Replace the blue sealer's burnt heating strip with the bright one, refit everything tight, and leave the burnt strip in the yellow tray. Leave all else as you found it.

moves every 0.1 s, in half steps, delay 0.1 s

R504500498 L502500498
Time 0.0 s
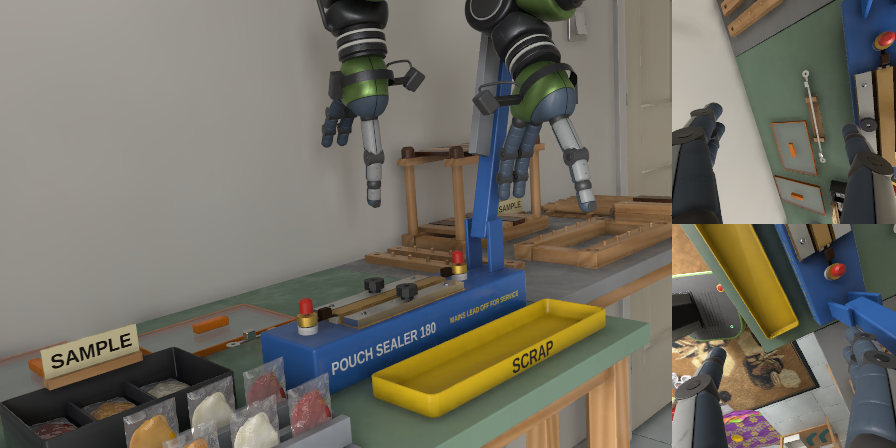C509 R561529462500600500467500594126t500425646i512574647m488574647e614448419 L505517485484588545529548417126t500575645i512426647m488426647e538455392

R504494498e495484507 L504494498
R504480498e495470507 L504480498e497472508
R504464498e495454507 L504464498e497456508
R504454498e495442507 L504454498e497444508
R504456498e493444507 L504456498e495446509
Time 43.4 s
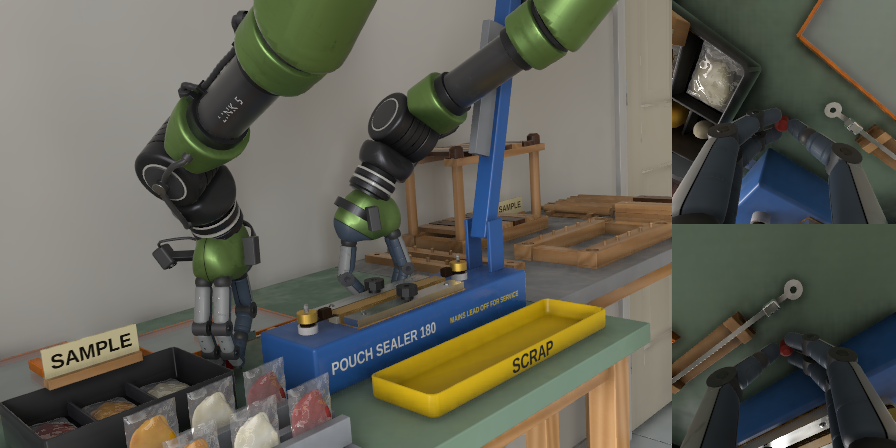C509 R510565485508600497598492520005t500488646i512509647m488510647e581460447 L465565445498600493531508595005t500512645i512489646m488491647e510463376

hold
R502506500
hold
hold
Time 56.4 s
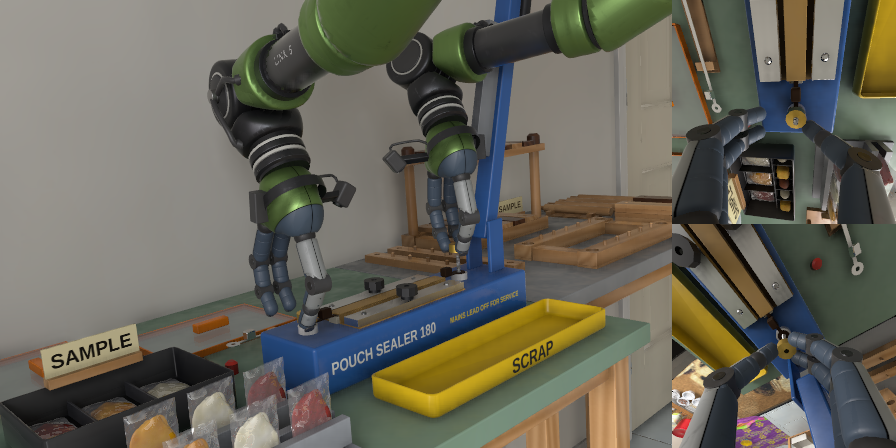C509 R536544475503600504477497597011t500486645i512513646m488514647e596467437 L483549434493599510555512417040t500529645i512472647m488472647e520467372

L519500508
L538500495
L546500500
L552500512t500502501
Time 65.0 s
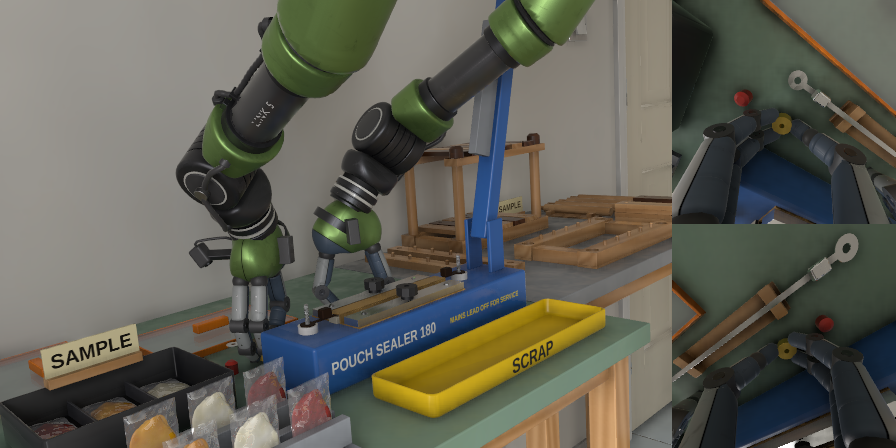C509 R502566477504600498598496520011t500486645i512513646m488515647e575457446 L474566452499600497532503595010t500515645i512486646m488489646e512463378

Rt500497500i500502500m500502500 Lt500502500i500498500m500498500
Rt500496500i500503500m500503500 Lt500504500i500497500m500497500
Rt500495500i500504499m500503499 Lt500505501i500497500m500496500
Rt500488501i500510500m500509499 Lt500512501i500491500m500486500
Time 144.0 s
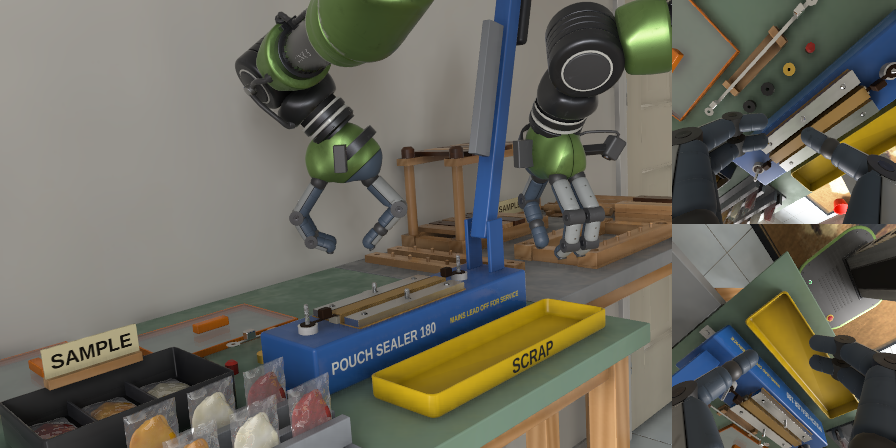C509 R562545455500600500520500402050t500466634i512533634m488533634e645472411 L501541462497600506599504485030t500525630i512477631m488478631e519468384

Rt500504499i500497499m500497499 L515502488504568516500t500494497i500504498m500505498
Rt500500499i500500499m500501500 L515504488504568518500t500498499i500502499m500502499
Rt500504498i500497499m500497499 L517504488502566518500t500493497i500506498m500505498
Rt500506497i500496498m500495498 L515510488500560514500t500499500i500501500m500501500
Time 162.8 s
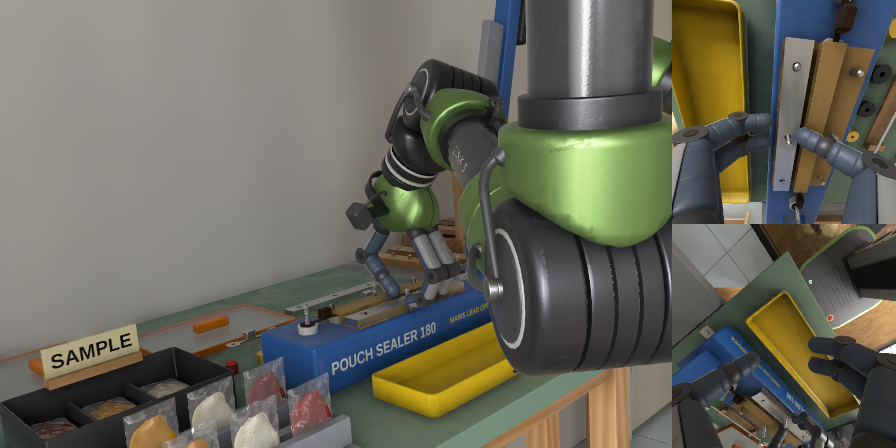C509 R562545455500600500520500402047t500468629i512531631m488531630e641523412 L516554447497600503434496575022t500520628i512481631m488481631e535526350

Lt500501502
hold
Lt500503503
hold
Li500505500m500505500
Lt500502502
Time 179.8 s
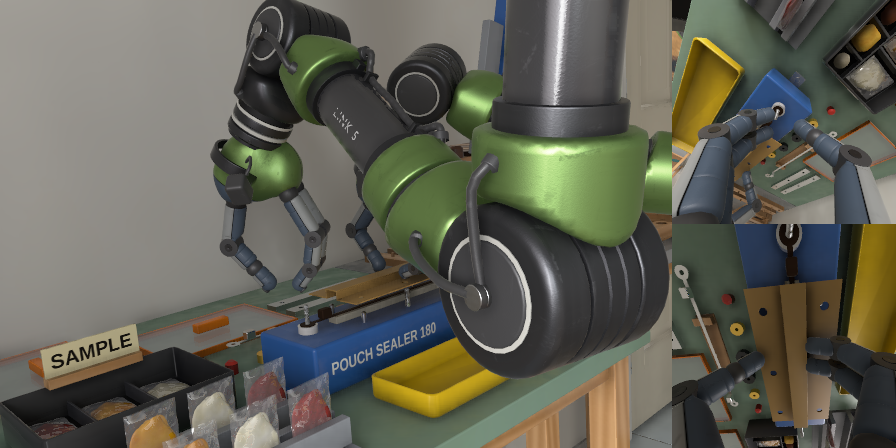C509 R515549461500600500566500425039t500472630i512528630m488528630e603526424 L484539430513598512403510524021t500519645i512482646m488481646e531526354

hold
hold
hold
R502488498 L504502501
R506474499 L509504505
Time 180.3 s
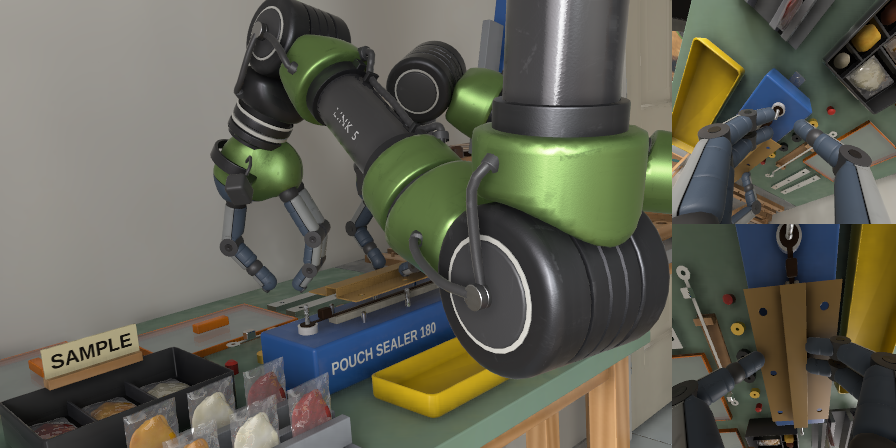C509 R515549461500600500566500425039t500472630i512528630m488528630e603526424 L484539430513598512403510524021t500519645i512482646m488481646e531526354

R526464497 L511504507
R548466496t500511495 L511504507
R570474495 L511504507
R582480496 L513504508
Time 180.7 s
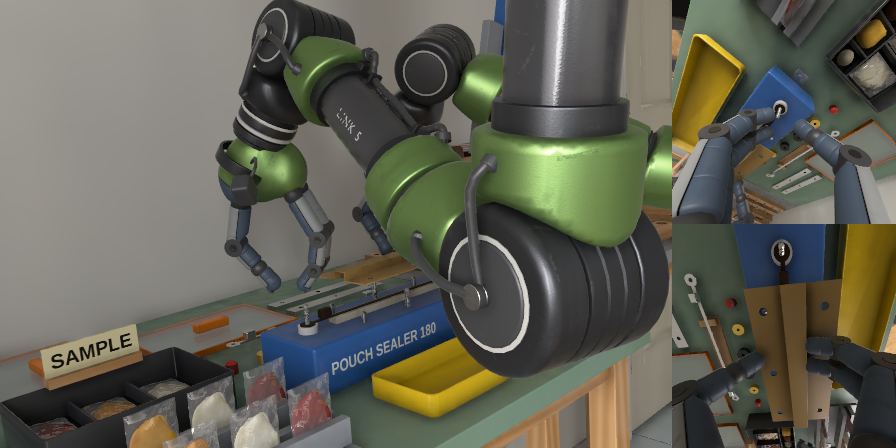C509 R518544461500600500566500425039t500472630i512528630m488528630e604526424 L485540431513598512403510524021t500519645i512482646m488481646e531526354

R586484496 L515504510
R588486495 L518504514
R588486495 L522504517
R588486495 L527506521
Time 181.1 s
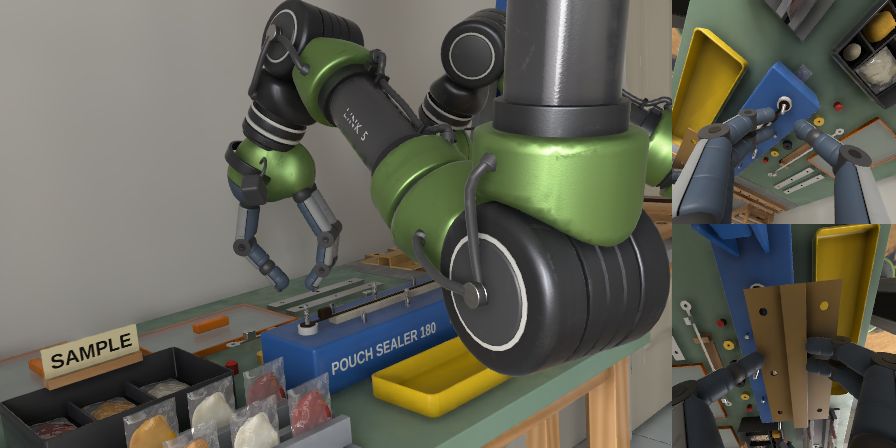C509 R531541460500600500566500425039t500472630i512528630m488528630e614527421 L487540433513598512403510524021t500519645i512482646m488481646e531526355

R588486495 L529506523
R588486495 L531508524
R588486493 L527514521
R584488494 L520520516
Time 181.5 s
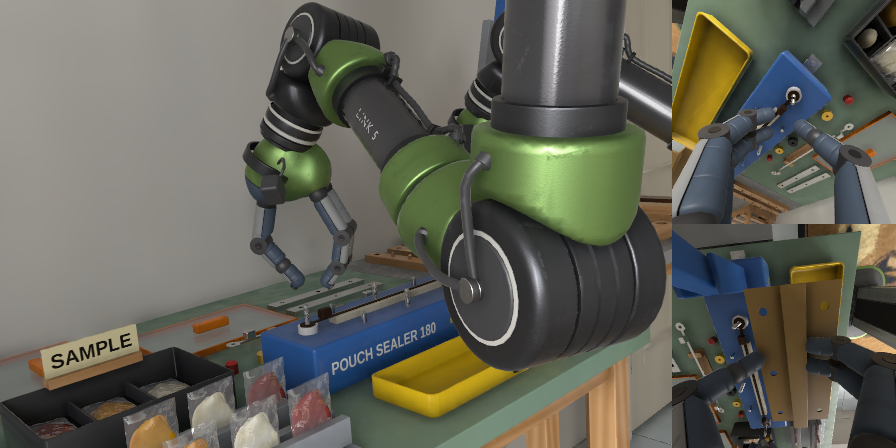C509 R545539460500600500566500425039t500472630i512528630m488528630e624527417 L491541437513598512403510524021t500519645i512482646m488481646e531526356

R574490495 L513524508
R560492495 L506524503
R540494497
hold
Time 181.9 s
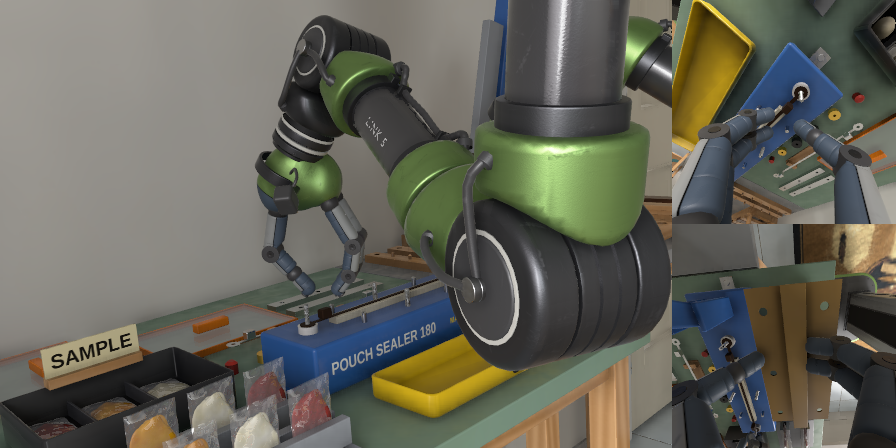C509 R555537460500600500566500425039t500472630i512528630m488528630e633525412 L493544439513598512403510524021t500519645i512482646m488481646e531526356

hold
hold
hold
L501518496
L501532496
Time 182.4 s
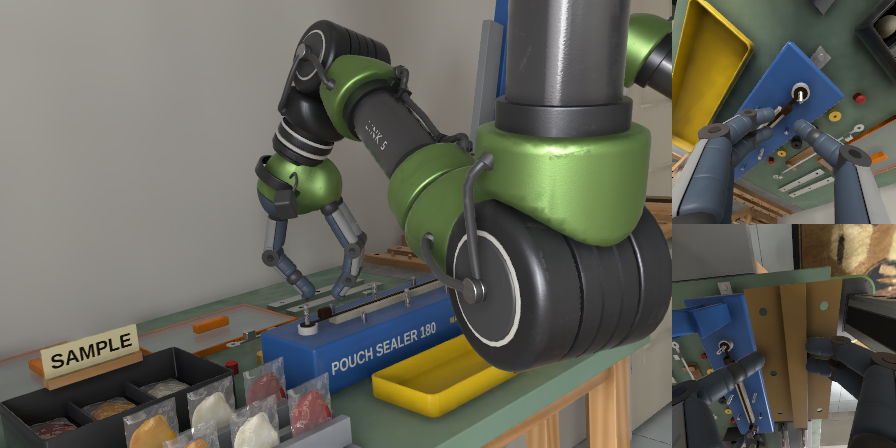C509 R558536460500600500566500425039t500472630i512528630m488528630e635525410 L493545439513598512403510524021t500519645i512482646m488481646e532526355

L500538496
L500532498
L500522498
hold
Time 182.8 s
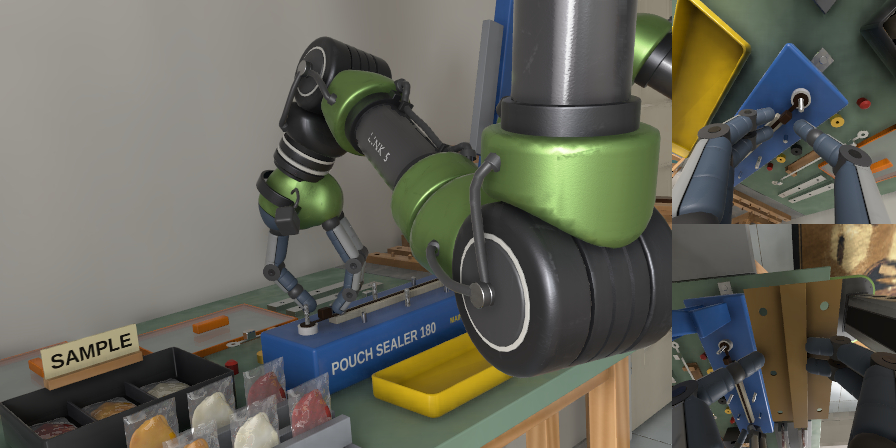C509 R558536459500600500566500425039t500472630i512528630m488528630e635525410 L493549438513598512403510524021t500519645i512482646m488481646e532527353

hold
hold
hold
Lt500497500i500504500m500504500
Lt500496500m500505500
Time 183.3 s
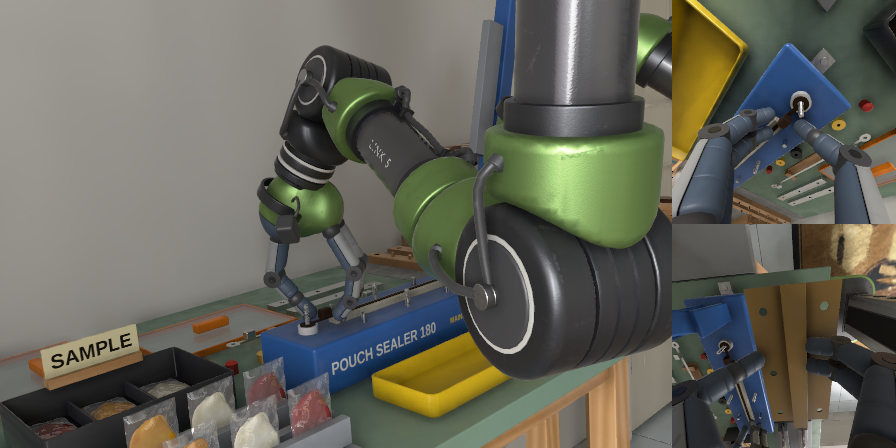C509 R558536459500600500566500425039t500472630i512528630m488528630e635525410 L493551438513598512403510524021t500519645i512482646m488481646e532527353

Li500505500
Lt500496500i500505500m500505500
Lt500496500i500505500m500505500
Lt500496500i500505500m500505500
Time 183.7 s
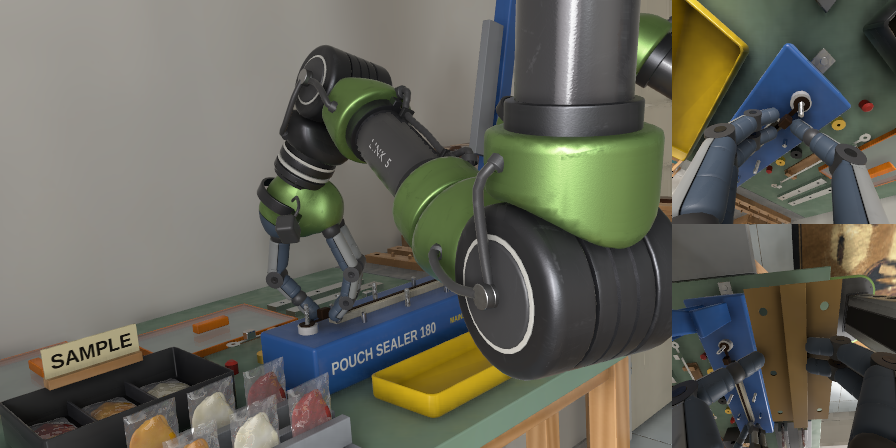C509 R558536459500600500566500425039t500472630i512528630m488528630e635525410 L493551438513598512403510524012t500515645i512487647m488486647e532527353

Lt500496500i500505500m500505500
Lt500501500i500505500m500506499
Li500505500m500507499
Li500500499m500507499
hold
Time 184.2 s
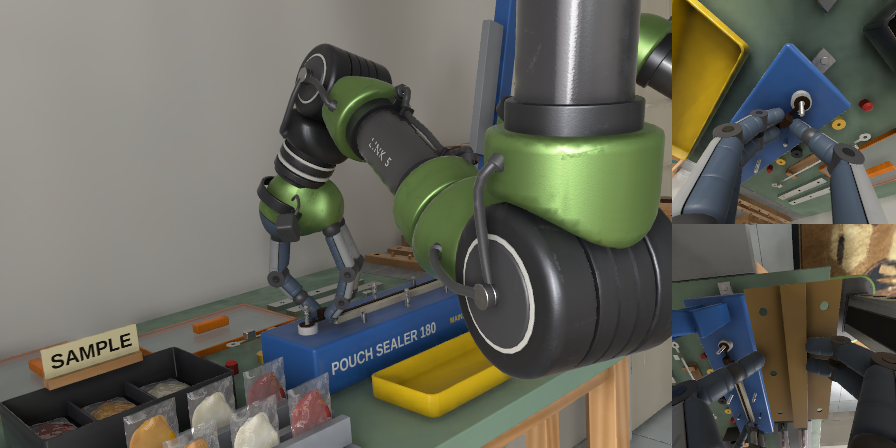C509 R558536459500600500566500425039t500472630i512528630m488528630e635525410 L493550438513598512403510524007t500515646i512492647m488489647e532527353

Lt500493497i500507497m500507497
Lt500478489i500519492m500518491
Lt500466478i500529484m500527484
Lt500466476i500532480m500525484
L502498498504500498500t500470480i500534479m500518489
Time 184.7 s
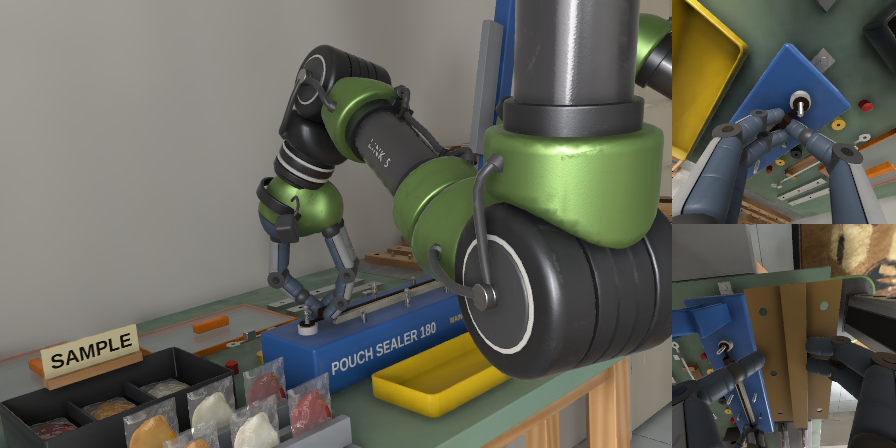C509 R558536459500600500566500425039t500472630i512528630m488528630e635525410 L493551438513598512403510524000t500510643i512492646m488500643e532527353

L500496498507500493500t500473483i500536477m500515490
L500492496511500489500t500475484
L498488496512500486500i500536476
L498486496512500486500
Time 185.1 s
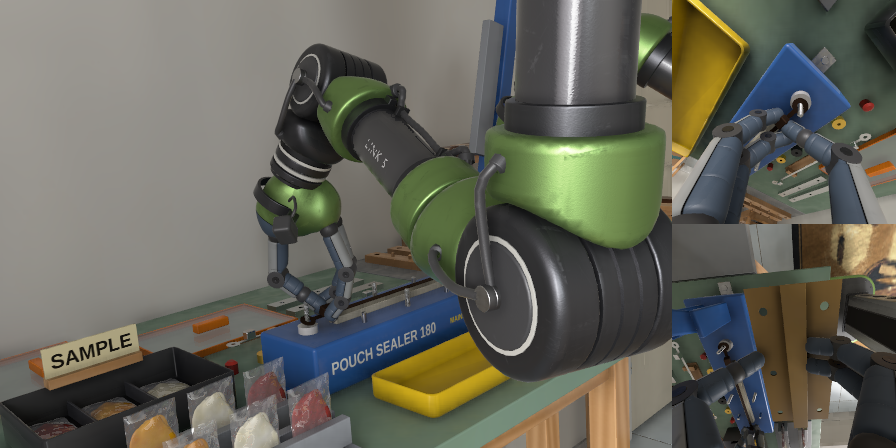C509 R558536459500600500566500425039t500472630i512528630m488528630e635525410 L493550438516598514404512524000t500506641i512491647m488504640e533527352

L498484496511500489500
L500480498
L500478498503500496500t500475485i500537475
L500474500500500500500
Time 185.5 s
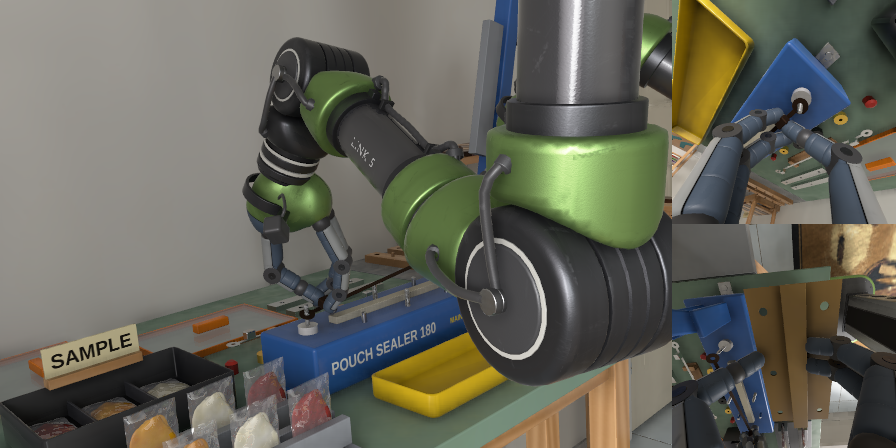C509 R558536459500600500566500425039t500472630i512528630m488528630e635525410 L493548438522595520405517525000t500506641i512491647m488504640e533527351

L502472500496500502500
L502468500495500507500
L504466500495500507500
Rt500512494 L502474500t500475485i500538474
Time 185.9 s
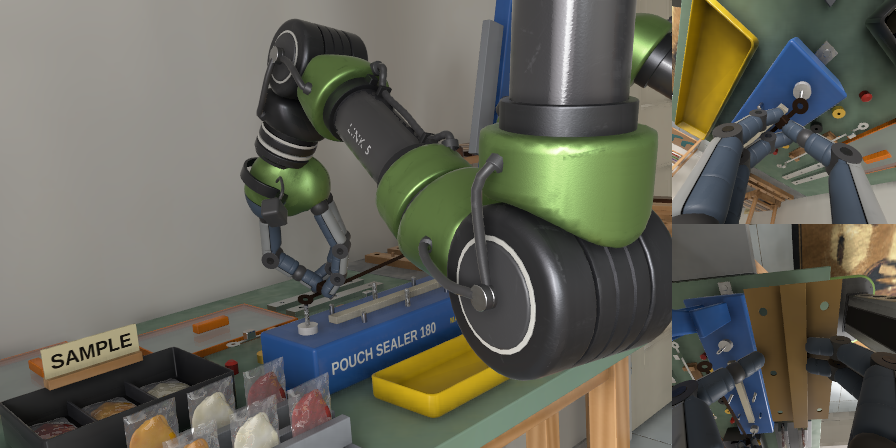C509 R558536459500600500566500425039t500472630i512528630m488528630e635525410 L493543438522596519405516525000t500507641i512491647m488504640e532527354

hold
L502494498498500502500
L502500498
hold
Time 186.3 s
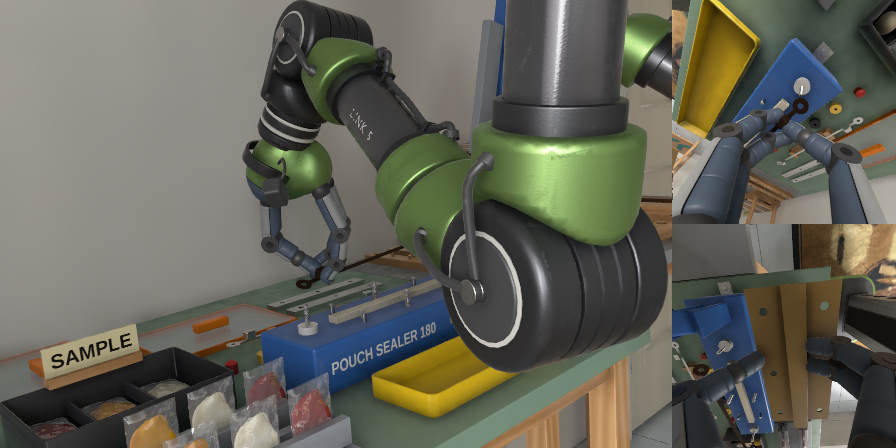C509 R558536459500600500566500425039t500472629i512528630m488528630e635525410 L493540438519597518404515525000t500507641i512491647m488505640e531526356

Lt500476486i500538473
L504502498
L517506488
L533512476498502502500
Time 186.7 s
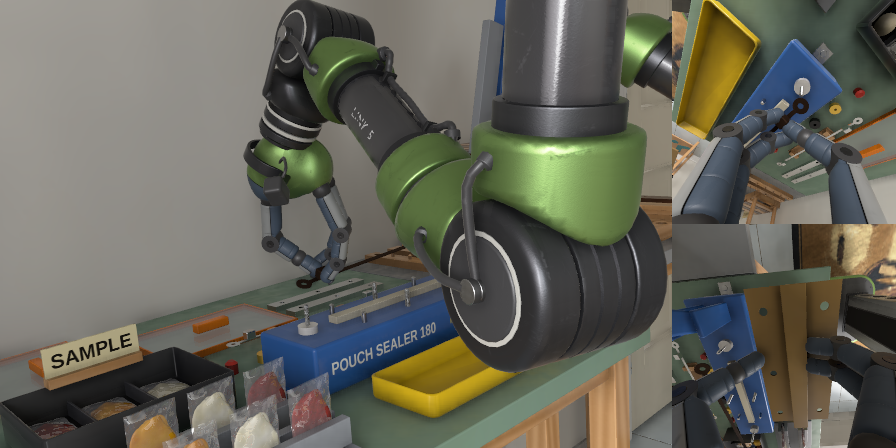C509 R558536459500600500566500425039t500472629i512528630m488528630e635525410 L493540438519597517404514525000t500507641i512491647m488505640e531526356

L560520460i500539471m500515490
L580524448497504504500
L601532437496506502500
L611536434498506502500
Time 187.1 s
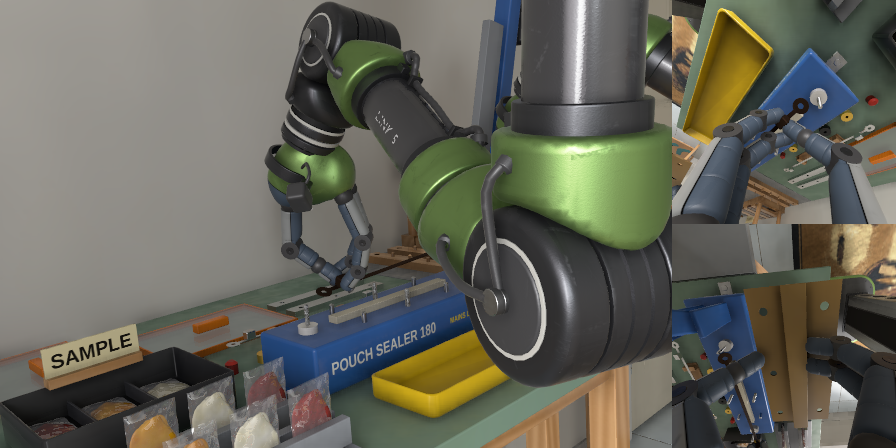C509 R558536460500600500566500425039t500472629i512528630m488528630e635525410 L500542434518597516404513525000t500507641i512492647m488505640e534527349

L607548439498506500500
L592556446500506500500t500476487
L564564462
L538562477
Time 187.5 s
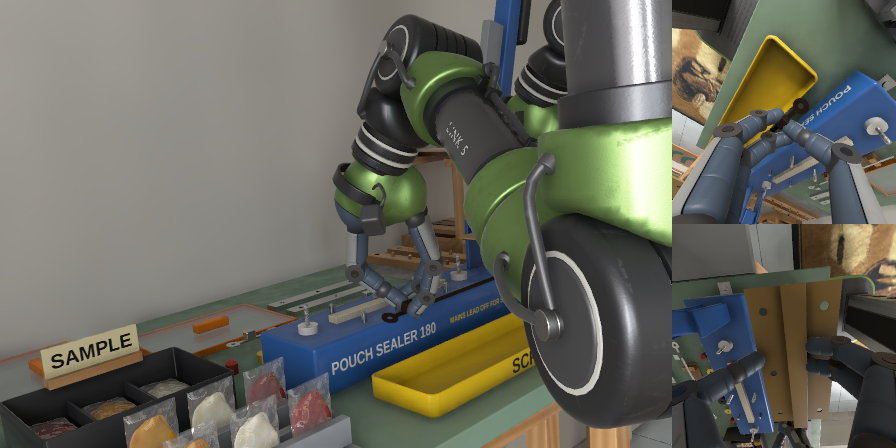C509 R558536459500600500566500425039t500472629i512528630m488528630e635525410 L516548424517598514405512528000t500507642i512492647m488505640e537526333

L517548490
hold
L502512498
Li500539470
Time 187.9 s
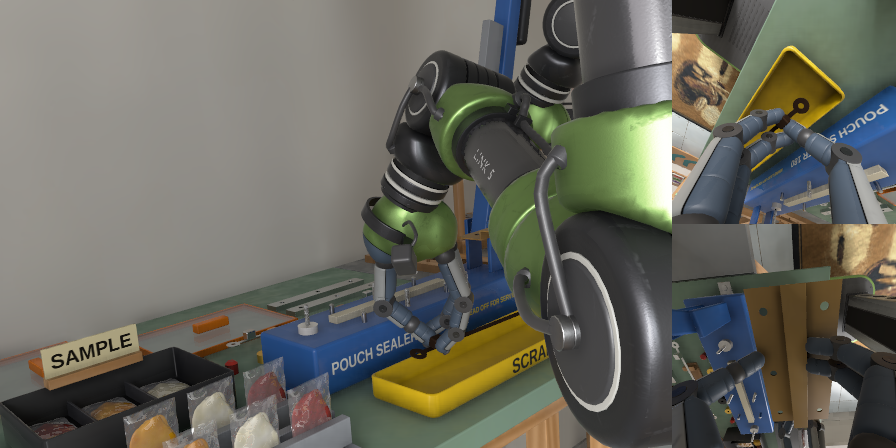C509 R558536459500600500566500425039t500472629i512528630m488528630e635525410 L521556422517597514405513529000t500508642i512492647m488505640e537524326

hold
hold
L500518498
L498536496
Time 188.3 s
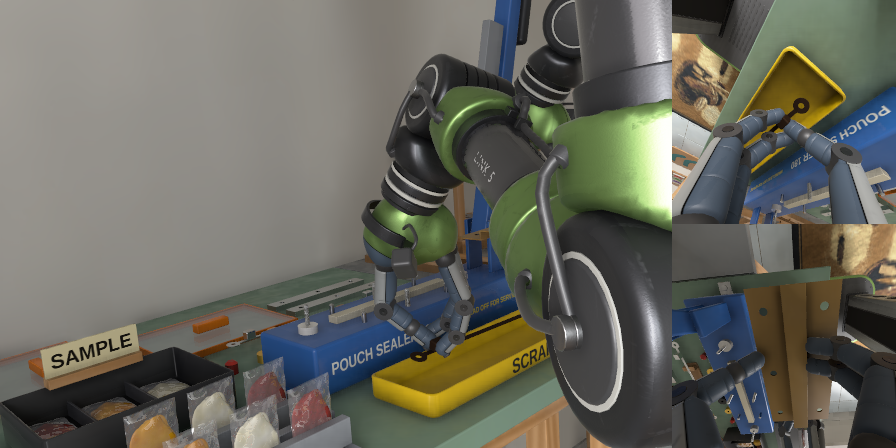C509 R558536459500600500566500425039t500472629i512528630m488528630e635525410 L521556422518597514405513529000t500508642i512492647m488505640e537524326

L498546496
L498544498
L500536498
L500528498
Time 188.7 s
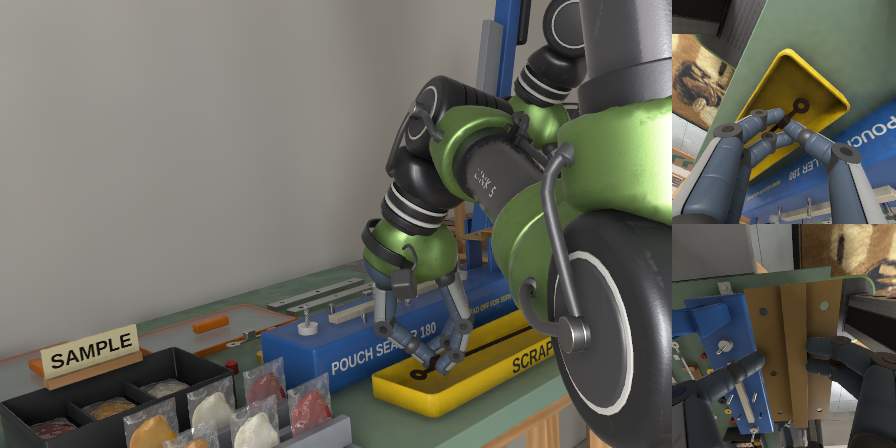C509 R558536459500600500566500425039t500472629i512528630m488528630e635525410 L521562421518597514405513529000t500508642i512492647m488505640e538524324

Lt500476487i500540469
hold
hold
hold
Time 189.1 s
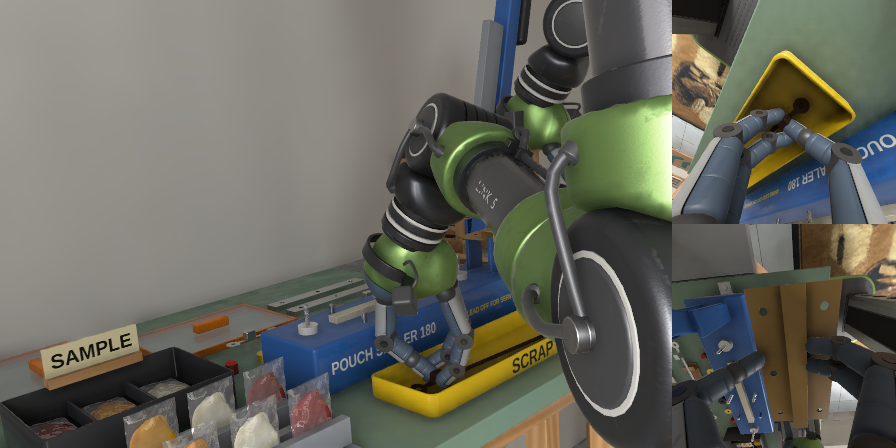C509 R558536459500600500566500425039t500472629i512528630m488528630e635525410 L520565421518597514405513529000t500508643i512492646m488506640e538524324

Lt500487494i500523487m500507495
Lt500499500i500500501m500500501
Lt500501500i500499500m500498500
Lt500502500i500497500m500498500
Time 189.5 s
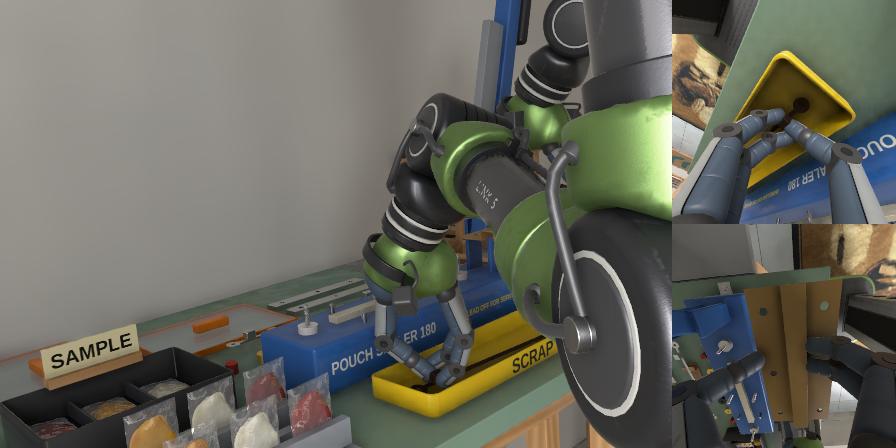C509 R558536459500600500566500425039t500472629i512528630m488528630e635525410 L520565421518597514405513529000t500510643i512492646m488505641e538524324

Lt500502499i500496500m500497499
Lt500507500i500490500m500487502
Lt500510501i500489500m500484504
Lt500510502i500489501m500484505
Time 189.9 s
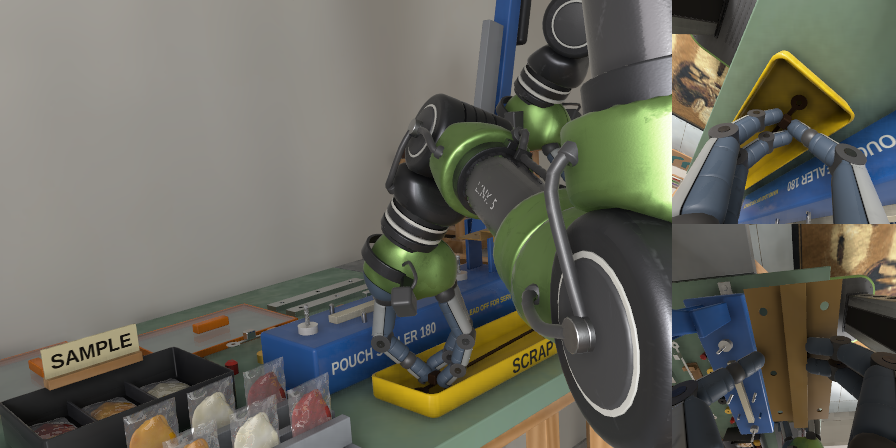C509 R558536459500600500566500425039t500472629i512528630m488528630e635525410 L520565421518597514405513529002t500514643i512489646m488501641e538524324

Lt500510503i500494501m500489504
Lt500510503i500500501m500493502
L500492500t500510503i500502500m500496501
L500468500t500510503m500497501
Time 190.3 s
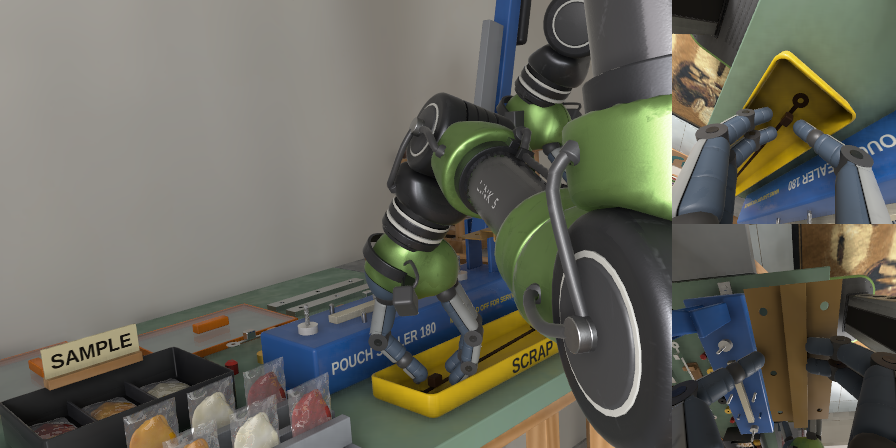C509 R558536459500600500566500425039t500472629i512528630m488528630e635525410 L521565421517597514405513529020t500519644i512479647m488485646e538524324

L500432500
L500392500t500499501
L483380512498506502500t500492499
L456392536497516504500t500491499
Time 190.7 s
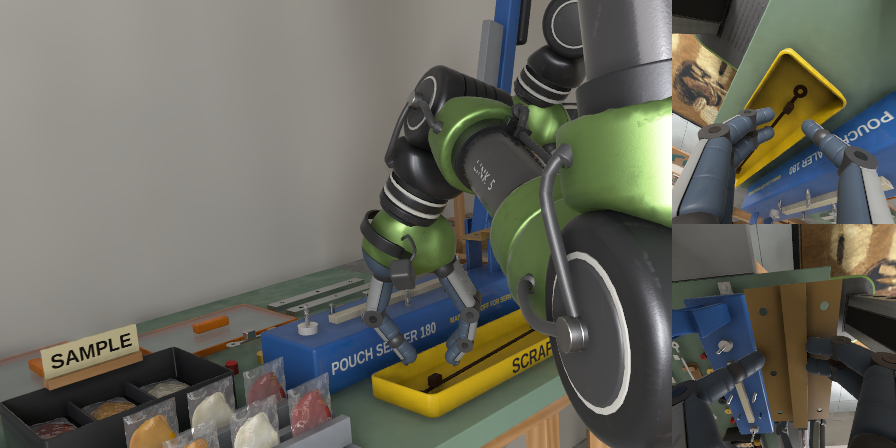C509 R558536459500600500566500425039t500472629i512528630m488528630e635525410 L520556421517597514405513529030t500528647i512481647m488482647e537524326

L421424562493526507500
L396458585491532509500
Ri500494499 L377482598491536511500
L369494603492540513500
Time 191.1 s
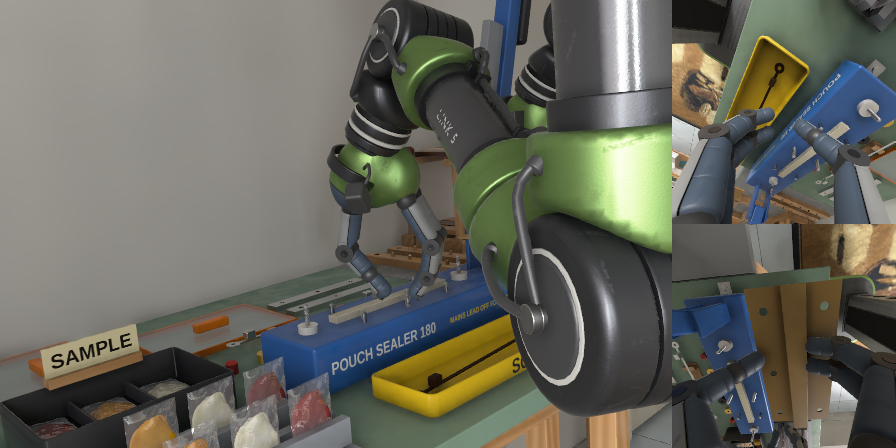C509 R558536459500600500566500425039t500472629i512528630m488528630e635525410 L511542429516598510408511539021t500520646i512481647m488482647e536527342

L368498603494540513500
L368500603494540515500
L369500603494540515500
L369502603496540515500
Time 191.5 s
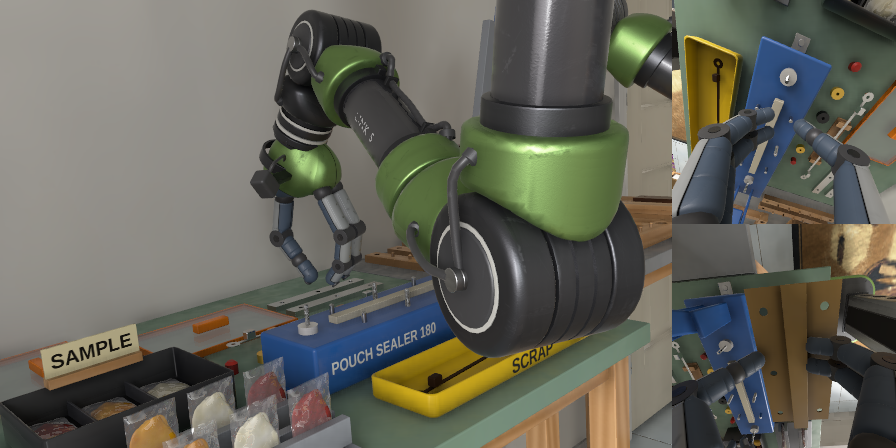C509 R558536460500600500566500425039t500472629i512528630m488528630e635525410 L491541444512599502418508557021t500519646i512481647m488482647e528525362

L382522593498536514500
L408558572499528512500
L439588548499518508500
L471598524
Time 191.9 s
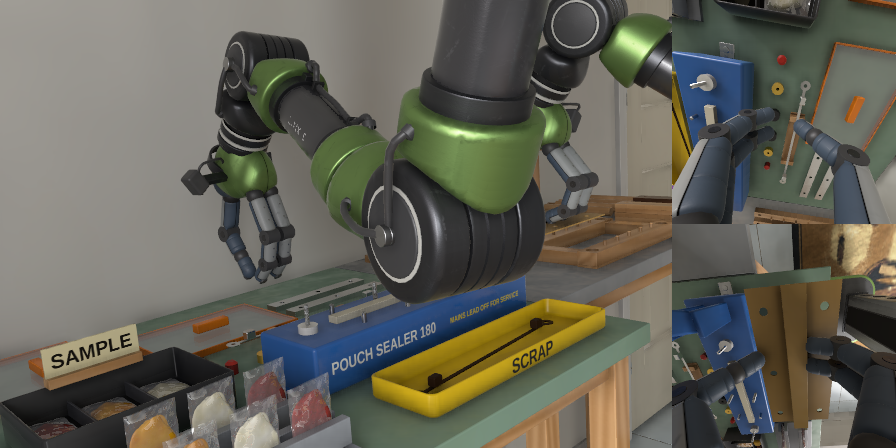C509 R558536460500600500566500425039t500472629i512528630m488528630e635525410 L472544459505600498430505571021t500519646i512481647m488482647e519521377

L489582509
L500556500502502502500
hold
hold
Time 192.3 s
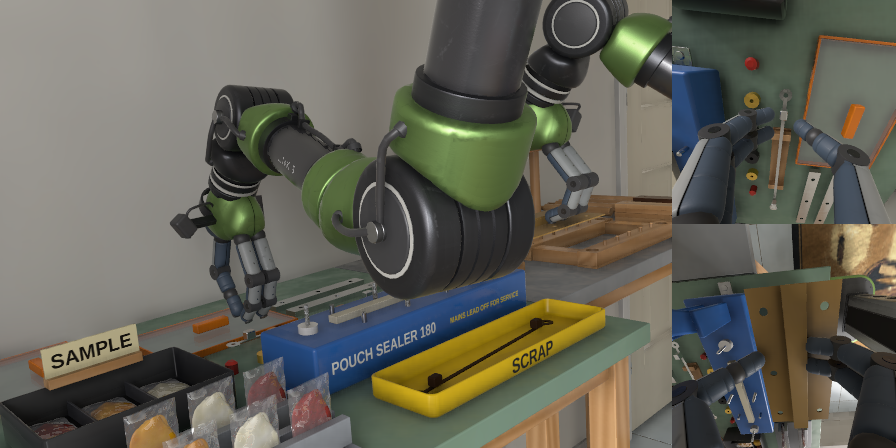C509 R558536459500600500566500425039t500472629i512528630m488528630e635525410 L468557462503600497433504574021t500519646i512481647m488482647e518520377

hold
hold
hold
L502516500
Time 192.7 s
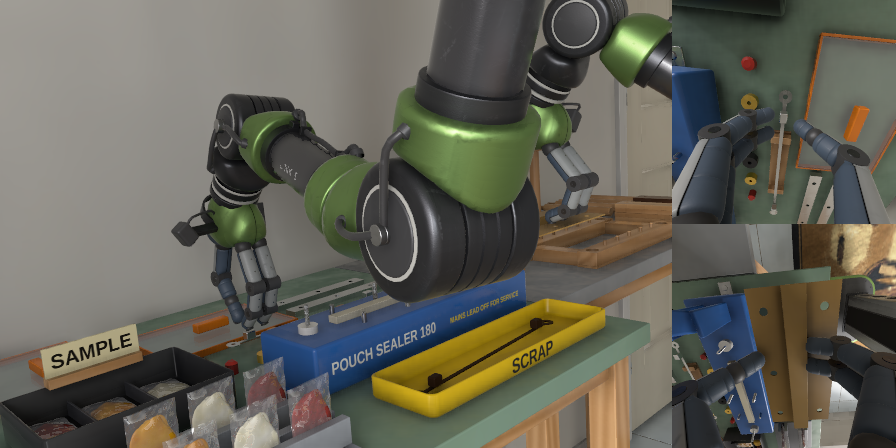C509 R558536459500600500566500425039t500472629i512528630m488528630e635525410 L468558462502600498433503575021t500519646i512481647m488482647e519521376

L502532500
L502538498
L500534498
L500522498
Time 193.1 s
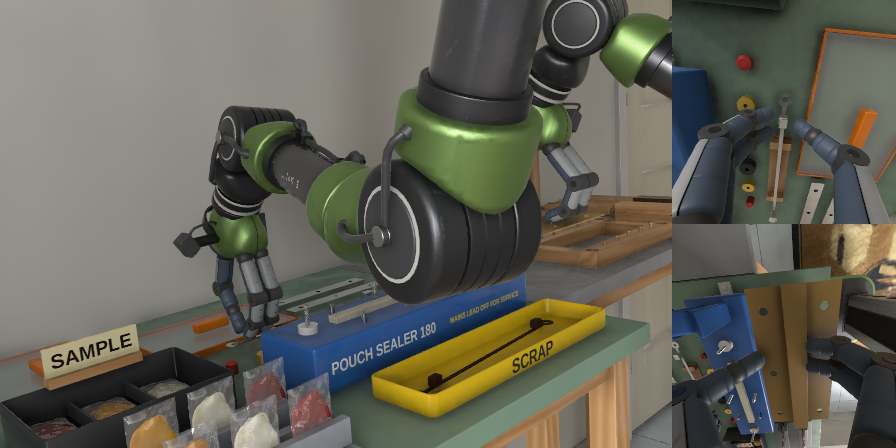C509 R558536459500600500566500425039t500472629i512528630m488528630e635525410 L468562462502600497433503575021t500519646i512481647m488482647e519521376

hold
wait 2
L502502498
hold
Lt500495500i500504500m500505500
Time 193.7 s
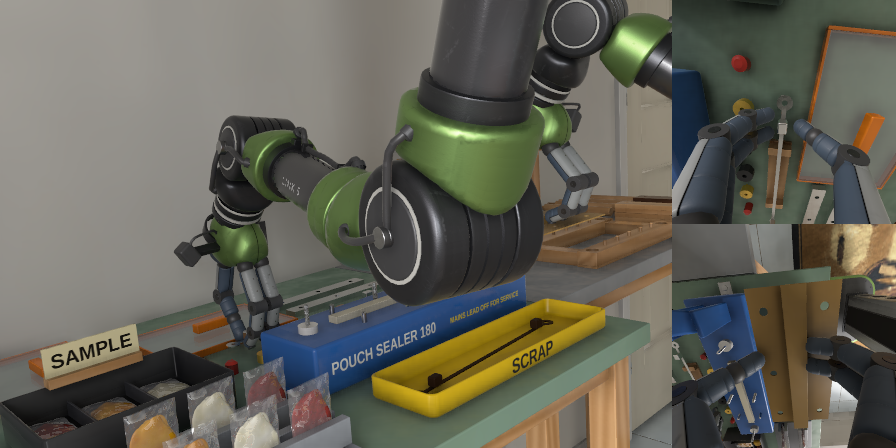C509 R558536459500600500566500425039t500472629i512528630m488528630e635525410 L468564462502600498433503575021t500519646i512481647m488482647e519521375

Lt500494500i500505500
Lt500494500i500505500m500506500
Lt500494500i500505500m500506500
Lt500494500i500505500m500506500
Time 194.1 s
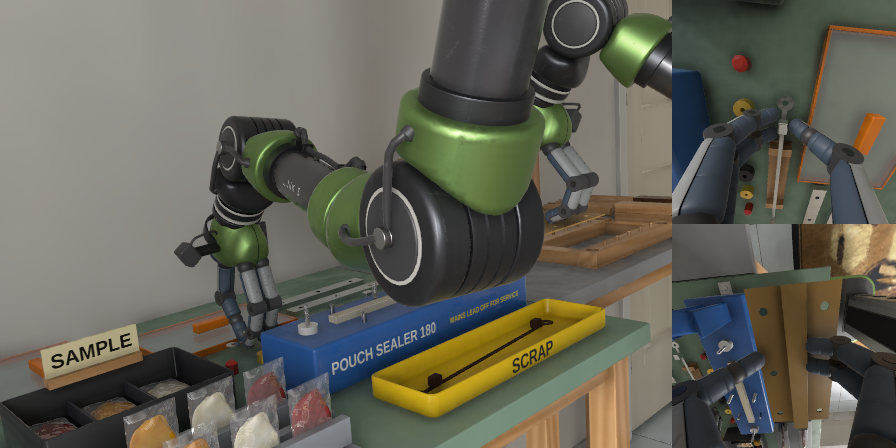C509 R558536459500600500566500425039t500472629i512528630m488528630e635525410 L468564462502600498433503575010t500514646i512486647m488487647e519521375

Lt500494500i500505500m500506500
Lt500499499i500505500m500501499
Lt500495498i500503499m500504498
Lt500492496i500505497m500506497
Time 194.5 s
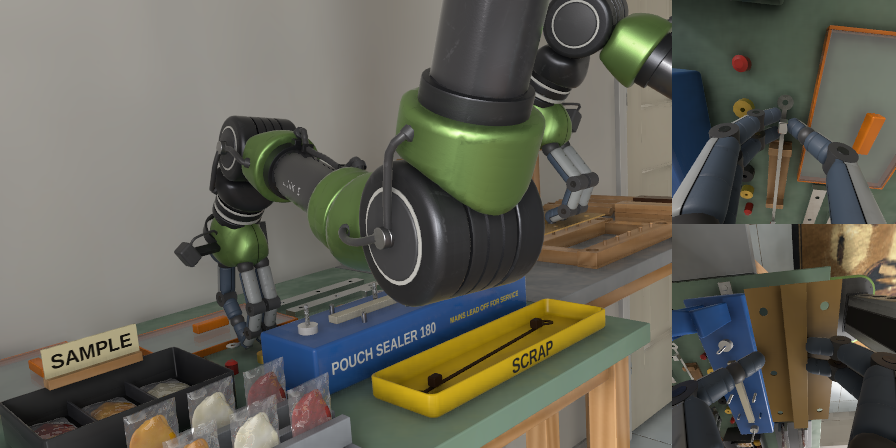C509 R558536459500600500566500425039t500472629i512528630m488528630e635525410 L468564462502600498433503575006t500512647i512489648m488489647e519521375

Lt500490496m500507497
Lt500492497i500504498m500506498
L500500500t500493497
L500496500i500505498
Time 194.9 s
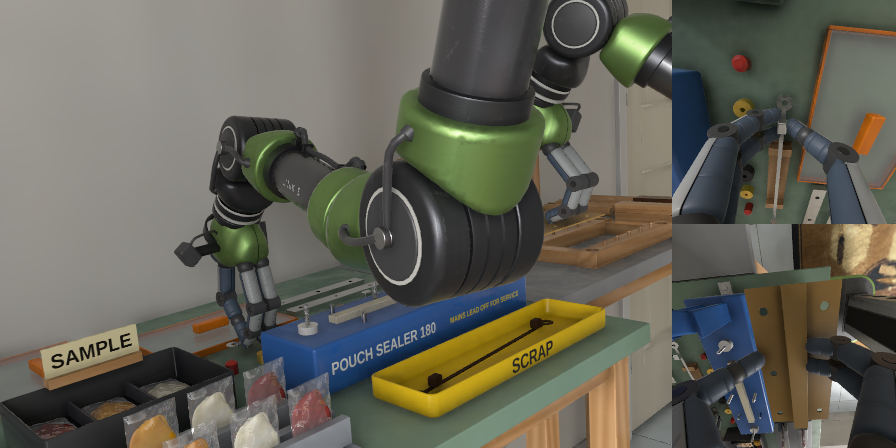C509 R558536459500600500566500425039t500472629i512528630m488528630e635525410 L468564462502600498433503575004t500510646i512488647m488490647e519521375

L500492500
L502488498
L502484498
L502480498
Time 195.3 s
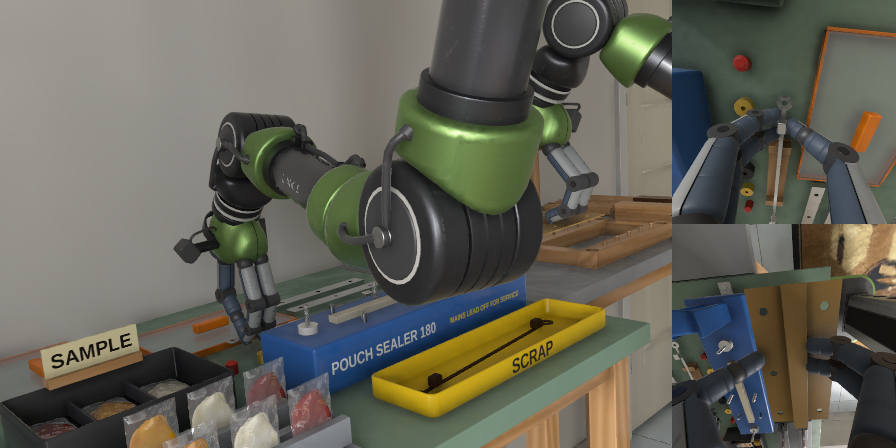C509 R558536459500600500566500425039t500472629i512528630m488528630e635525410 L468563462502600498433503575004t500510646i512488647m488490647e519521375

L502474498
L500470500
L500468500
L500470500
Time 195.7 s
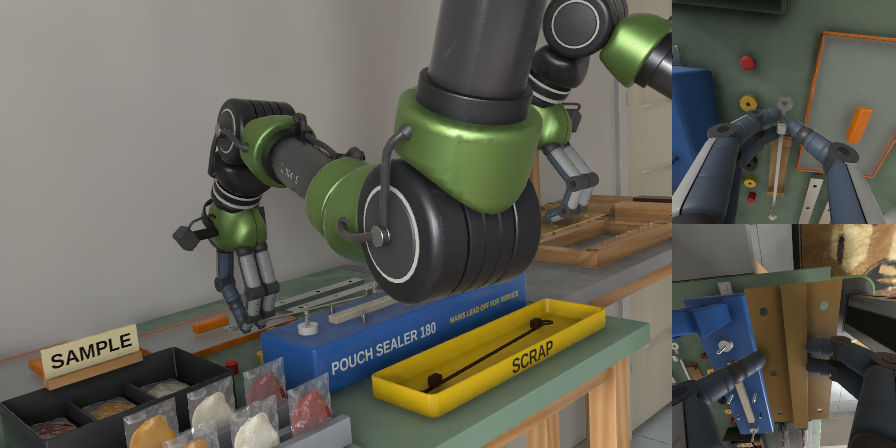C509 R558536459500600500566500425039t500472629i512528630m488528630e635525410 L468559462502600498433503575004t500510646i512489647m488489647e519521376

L502478498
hold
hold
hold
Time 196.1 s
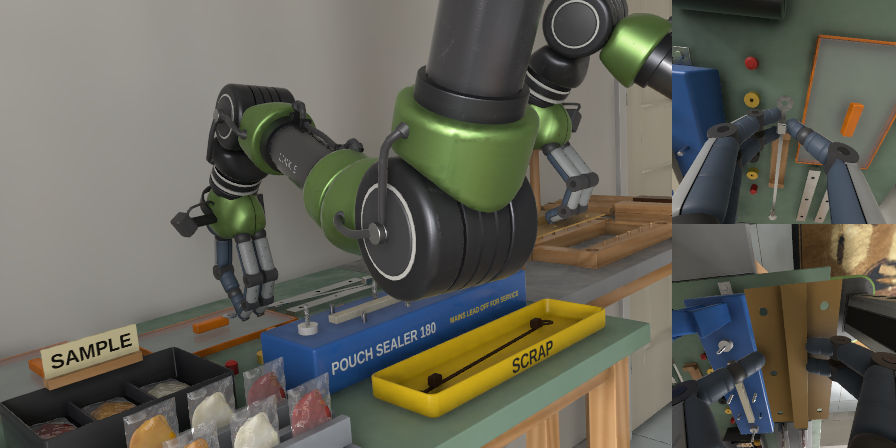C509 R558536459500600500566500425039t500472629i512528630m488528630e635525410 L468555462502600498433503575004t500510646i512489647m488489647e519521377

hold
L500482498
L500460498
L502430498
L509414491
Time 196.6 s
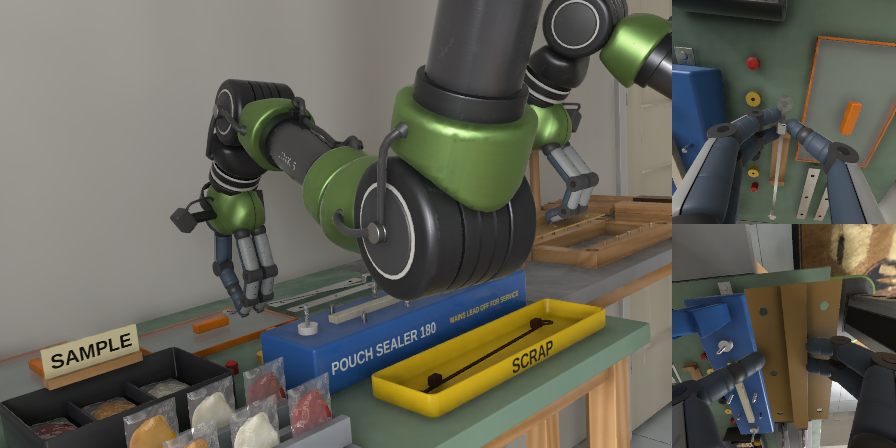C509 R558536459500600500566500425039t500472629i512528630m488528630e635525410 L468553462502600498433503575004t500510646i512489647m488489647e518520377

L534424466
L563446438500500498500
L586472415500500496500m500507497
L595488404i500506497m500508496
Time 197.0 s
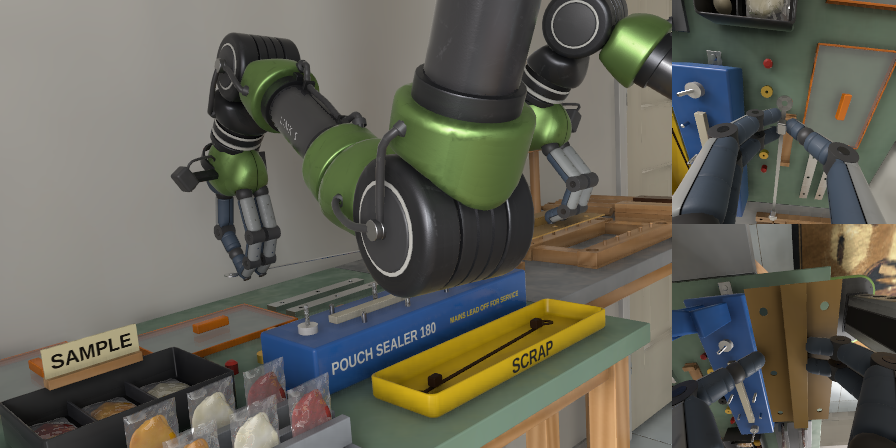C509 R558537460500600500566500425039t500472629i512528630m488528630e635525410 L471541459502600498433503575004t500510646i512488647m488489647e519521376

L595496406500500496500t500492496i500507497m500509496
L588502411498500496500
L572508429m500508497
L552516447
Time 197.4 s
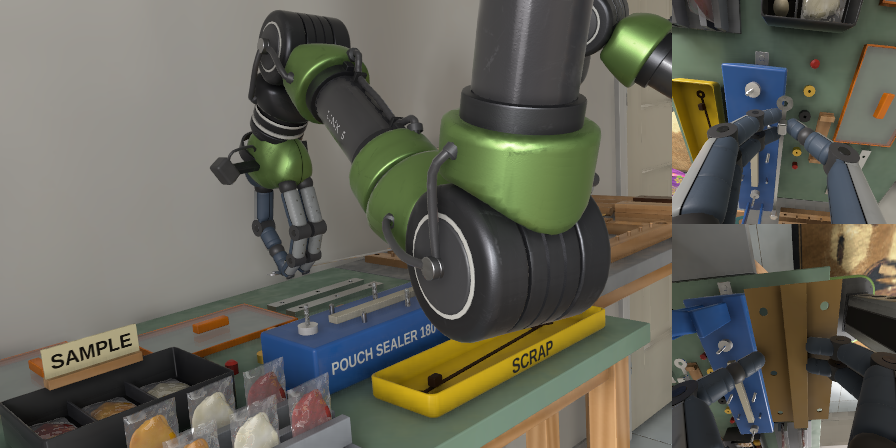C509 R558536459500600500566500425039t500472629i512528630m488528630e635525410 L486539445504600498433504575004t500510645i512489646m488490647e527525363

L532516468t500492497
L516512482500500498500t500494498i500504499m500506498
hold
hold
